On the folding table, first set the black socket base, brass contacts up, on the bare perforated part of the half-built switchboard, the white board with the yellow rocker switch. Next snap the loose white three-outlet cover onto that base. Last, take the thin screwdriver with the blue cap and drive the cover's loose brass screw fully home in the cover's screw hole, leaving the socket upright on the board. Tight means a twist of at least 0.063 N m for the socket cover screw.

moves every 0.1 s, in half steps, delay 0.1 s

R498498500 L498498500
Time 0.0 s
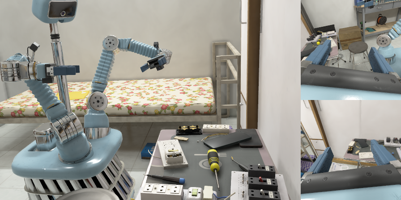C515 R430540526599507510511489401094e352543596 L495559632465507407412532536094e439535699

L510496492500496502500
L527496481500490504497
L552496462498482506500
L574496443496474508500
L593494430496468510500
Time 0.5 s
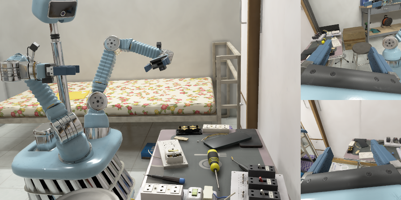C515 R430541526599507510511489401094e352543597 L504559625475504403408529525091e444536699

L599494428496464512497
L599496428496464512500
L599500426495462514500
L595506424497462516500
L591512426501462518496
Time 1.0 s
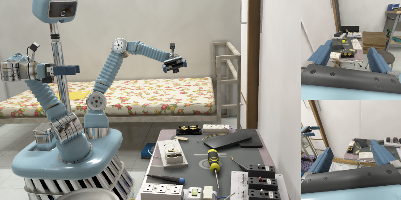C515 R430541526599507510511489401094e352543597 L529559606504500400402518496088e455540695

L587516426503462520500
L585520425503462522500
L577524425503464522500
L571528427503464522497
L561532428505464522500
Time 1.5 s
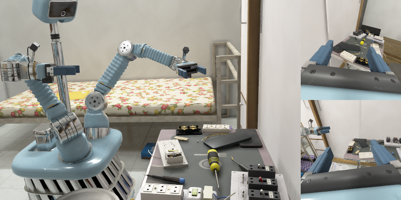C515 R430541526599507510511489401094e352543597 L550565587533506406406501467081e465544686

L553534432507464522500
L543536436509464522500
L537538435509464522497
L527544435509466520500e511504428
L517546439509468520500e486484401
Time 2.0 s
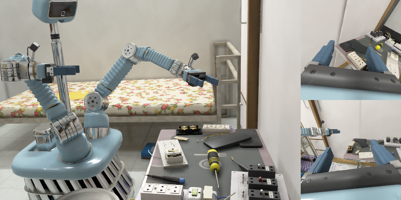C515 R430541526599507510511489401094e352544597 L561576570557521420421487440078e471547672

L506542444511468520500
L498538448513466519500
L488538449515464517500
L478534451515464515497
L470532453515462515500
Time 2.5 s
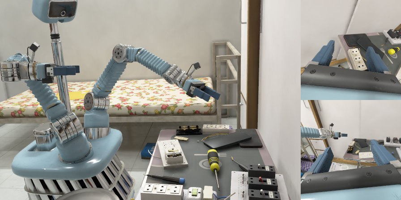C515 R430541525599507510511490401094e352543597 L560587558570538439440484421078e462542646

L460532456515462515500e436516391
L448530460515462513500e440520407
L431528463516462509500e433522415
L417524465516462507496e427526419
L407522468518462507500
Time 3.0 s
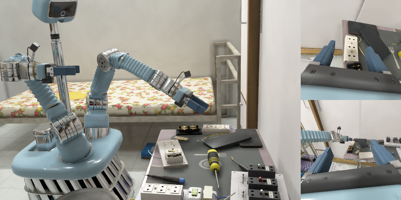C515 R430541525599507510511490401094e352543597 L545596547580553472473491404071e442547617

L411520472516466507500
L429514481512474504500
L450508488508482502500
L476502495504490502500
hold
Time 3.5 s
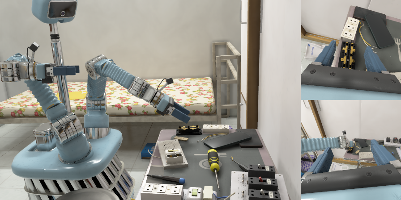C515 R430541525599507510511490401094e352544597 L530599542582557494493500400071e433552607

hold
L500498502
hold
L508510502
L516528503
L518546503
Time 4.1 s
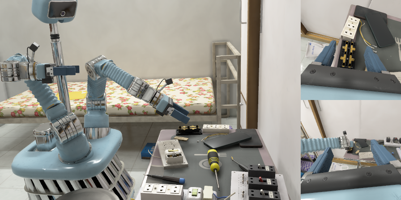C515 R430541525599507510511490401094e352544597 L531601542582558494493500400071e434553606

L514554501
L508548502
L504532502
L498514502
hold
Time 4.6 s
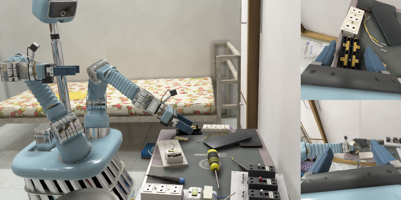C515 R430541525599507510511490401094e352544597 L534613542582558494493500400071e435557603

hold
L500496500500500500494
hold
L500496502500500500494
L498496502500500500494
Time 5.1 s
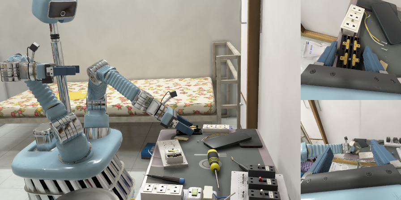C515 R430541525599507510511490401094e352544597 L534613542582558494493500400064e435557603

hold
L498496502500500500494
L500496502
L500496502500500500494
hold
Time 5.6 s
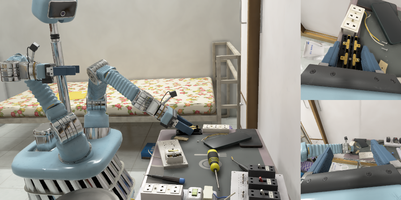C515 R430541525599507510511490401094e352544597 L534613542582558494493500400054e435557603

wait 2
L498488500
L498476500
L500458502
L500444502
L500446502
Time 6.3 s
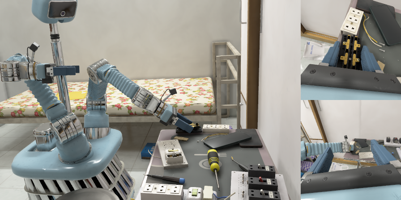C515 R430541525599507510511490401094e352544597 L534608542581558494493500400053e436555606

L498458502
L500476502
hold
L500494500
hold
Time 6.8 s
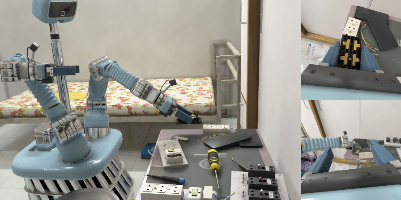C515 R430541525599507510511490401094e352544597 L534601542581558494493500400053e437553607

hold
hold
hold
L498494502
hold
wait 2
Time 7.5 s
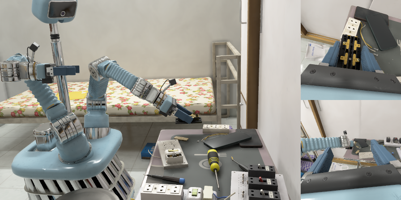C515 R430541525599507510511490401094e352544597 L534601542581558494493500400053e437553607

L492496490500510500500
L487496477500522500500
L483494465500532500500
L482496461500538500500
L480494459498540502500
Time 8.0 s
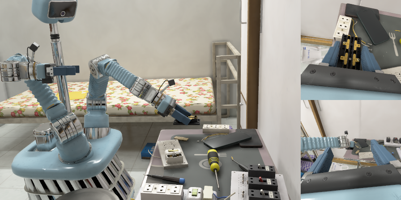C515 R430541525599507510511490401094e352544597 L531600536579558479474501403053e437550611

L478496459498540502500
L476494459500540502500
L476496459500540502500
L476494459500540502500
L476494459498540500500
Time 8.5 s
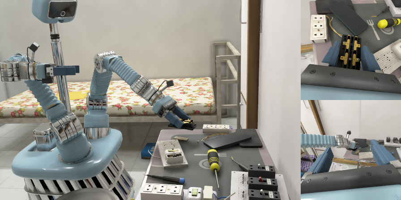C515 R430541525599507510511490401094e352544597 L525600525566559454443500418053e444547618

L476494459498540500500
L476496461500540502500
L476494461500540502500
L474494461498540502500
L474494461498540502500
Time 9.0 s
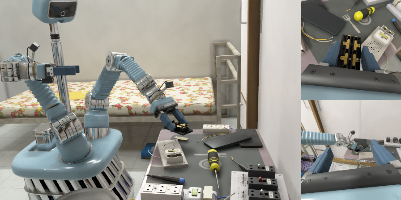C515 R430541525599507510511490401094e352544597 L519600514546559434418499442053e457550624

L474496463500540502500
L474496463500540502500
L472496463498540502500
L473496465498540502500e558572494
L475500469500540502500
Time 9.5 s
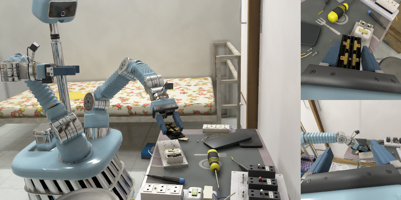C515 R430541525599507510511490401094e352544597 L513599506523560423405498470053e469560626

L481512475500532502500
L483526479498524500500
L489538488498514500500e520542493
L496544496e520532501
L498536500e514520505
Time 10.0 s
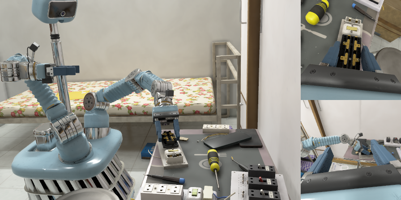C515 R430541525599507510511490401094e352544597 L509607500505559420400497492053e479576622

L498522502500500500515
hold
L500500502
hold
hold
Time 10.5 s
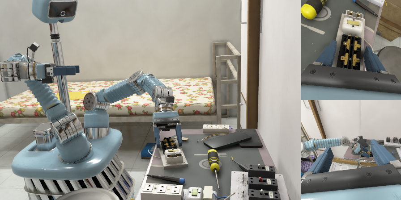C515 R430541525599507510511490401094e352543597 L509610500505559420400497492068e479577623

hold
L498476502
L500454502
L510432506498496498500
L523428513496490498500
L547442522492478496500
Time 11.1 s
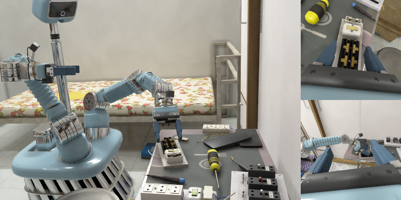C515 R430541525599507510511490401094e352543597 L510603500506559420400498491068e478575622

L565464529490468496500
L577480535488462494500
L581486537488460494500
L580488541486460493500
L576490543486460493500
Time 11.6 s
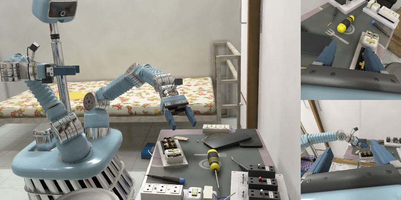C515 R430541525599507510511490401094e352543597 L528595508533551420408500462068e476565629

L572492549488460494500
L568494551490460494500e443454478
L558496550494460498500
L546496548498460502500
L538500548504460506500
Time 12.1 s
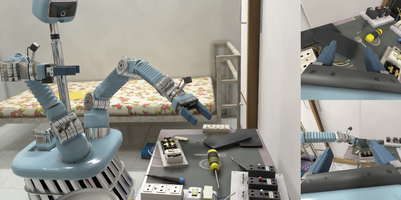C515 R430541525599507510511490401094e352544597 L545594520560543432425499433068e464556624

L534504547506460508500
L530508549508458510500
L528508549508458510497
L524508551508460510500
L522510553508460510500
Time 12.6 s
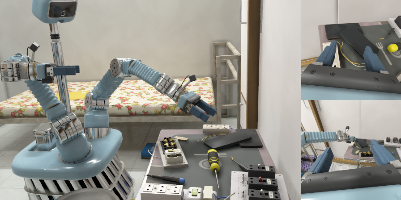C515 R430541525599507510511490401094e352544597 L554596532575551458453498412065e460557618

L518510549508464510500
L512506541506470508500
L507504524504482504500
hold
hold
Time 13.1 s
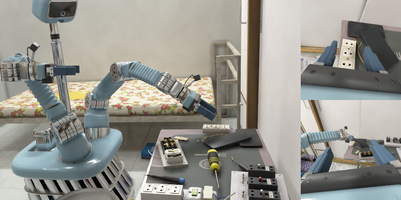C515 R430541525599507510511490401094e352544597 L557598541579557480475500403065e460561615

hold
L508514500
L518532499
L520552497
L514554497
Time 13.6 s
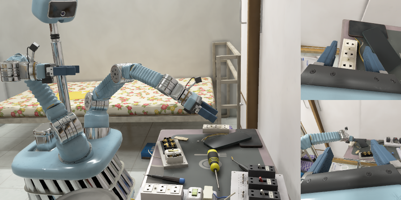C515 R430541525599507510511490401094e352544597 L560603541579557480476500403065e463564614

L506546500
L502528502
L498512502
hold
hold
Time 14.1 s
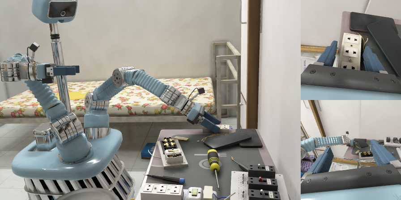C515 R430541525599507510511490401094e352544597 L561612540580557480476500403065e463566612

L500494502500500500491
hold
L498496500500500500491
L498496500
L498498500500500500491
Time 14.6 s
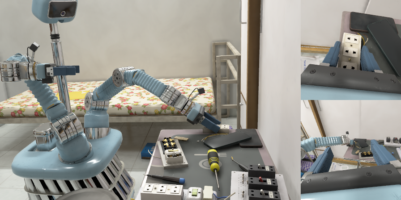C515 R430541525599507510511490401094e352544597 L561612540579557480475500403051e463566612

hold
L500500502
hold
L500498502500500500491
L500488502
L500476502e496498498
L500454502
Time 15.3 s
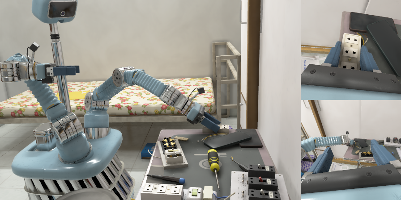C515 R430541525599507510511490401094e352544597 L561611540579557480475500403047e463566613

L498442502
L498446502
L498464502
L500480502
hold
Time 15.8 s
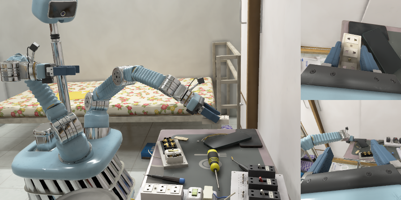C515 R430541525599507510511490401094e352544597 L561600540579557480475500403047e463565614

hold
L498496500
hold
L494496496500506500500
L485494487500518500500
L475492479500530500500
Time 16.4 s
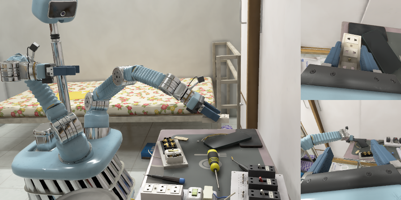C515 R430541525599507510511490401094e352544597 L560600539579557478473500404047e463564615

L469490475498538500500
L465492473498540502500
L465492473500542502500
L463492470500542502500
L465492473500542500500
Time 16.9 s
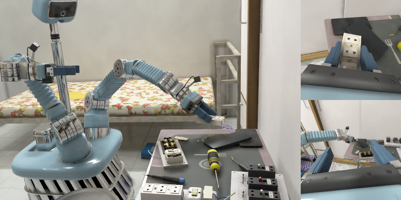C515 R430541525599507510511490401094e352544597 L553599533567558454443500418047e466557625

L463492472500542500500
L463492472500542500500
L463492472498542502500
L463492474498542502500
L463492474500542500500
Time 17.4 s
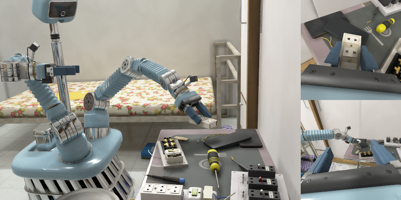C515 R430541525599507510511490401094e352544596 L543598525546558433418500443047e475561633

L461492474500542500500
L461492476500542502500
L463492478498542502500
L463492478498540500500
L467494479500536500500e515554475
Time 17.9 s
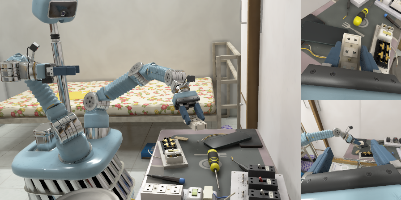C515 R430541525599507510511490401094e352544597 L534596519519558421403499476047e483572633

L475494485500526500500
hold
L496494502498504500500
L498496502
hold
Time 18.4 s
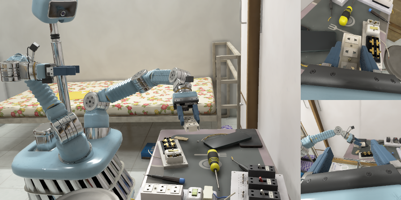C515 R430541525599507510511490401094e352543597 L530596516507558419400499491047e484577630

L496498498
L484498491
L469500479
L446500460
L428502447
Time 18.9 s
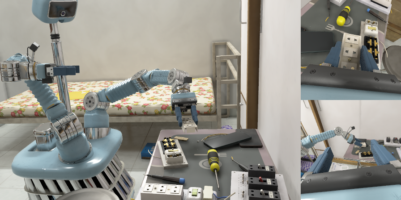C515 R430541525599507510511490401094e352543597 L526597513507558419400499491047e483576629

L418504441500500498500
L424506445
L448514462
L471520481
L488516496
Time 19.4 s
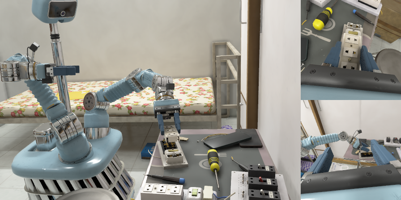C515 R430541525599507510511490401094e352543597 L510600501507558419400500491047e478574623

hold
hold
hold
L500502502498500500500
L500508502
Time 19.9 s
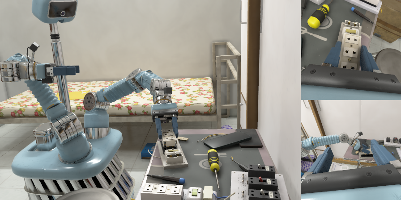C515 R430541525599507510511490401094e352543597 L509602500507557418400500491047e478574623

L500512502
L500512500498500498500
L500512500
L500512502
L500510502
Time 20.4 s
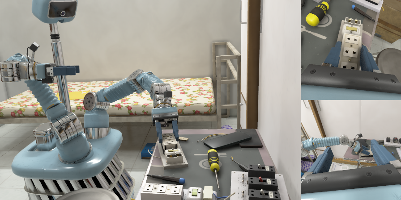C515 R430541525599507510511490401094e352543597 L509606500508557418400501491047e479575624

L498512502
L498512502
L498514502
L500518502
L498522502
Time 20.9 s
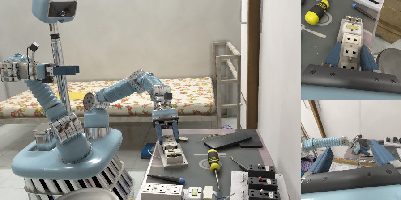C515 R430541525599507510511489401094e352543597 L509607500508556418400500491047e480576625

L498522502
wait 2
L500516502
L500510502
L500504502
R504498500 L498498502504500500519
R514504491500502500500
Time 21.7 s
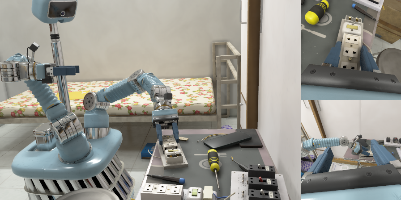C515 R430541525599507510511490401094e352543596 L509607500508556417400501491048e480576625

R531512477502504500494 L498492500500500500507
R556522458502506500500 L500478502
R574530445502506500492 L500460502500500500491
R585536435504508502500 L496442508500498502493
R587540434504510502496 L494436512498498504497
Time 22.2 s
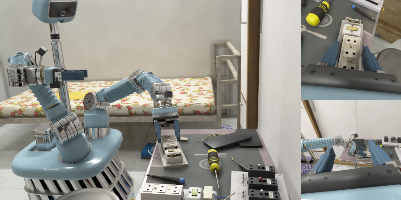C515 R440545517599507507508491401083e354539588 L509604500508557418400500491057e479575624

R587540434504510502500 L493448514491492514500
R587540432502510500495 L494470512485488523500
R589540432502510500500 L493480514481486529500
R587540432504510500496e562478412 L491484514481486531496
R583542429504510502500 L491484516481484531500
